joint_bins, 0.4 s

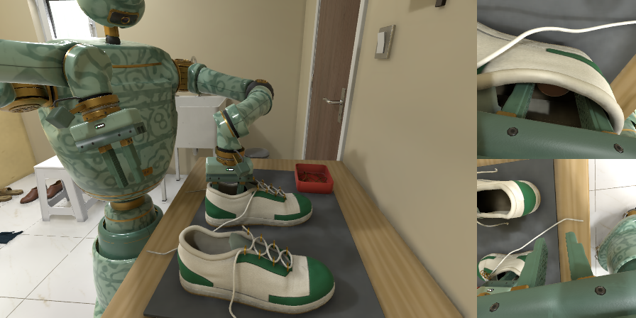R joints 123 53 -105 133 111 -90 -22, 436 -181 193, 31 8 -95, -72 -63 -29, 24. L joints 91 18 -92 90 -127 100 -1, 488 31 57, -5 -5 -100, -68 -73 7, 49. Torso joints 266. Base. Camera 871 -385 406, -59 72 -37, 77 64 0

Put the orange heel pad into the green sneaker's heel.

128 129 128 129 128 128 128 55 134 128 128 131 129 133 129 115 128 128 128 128
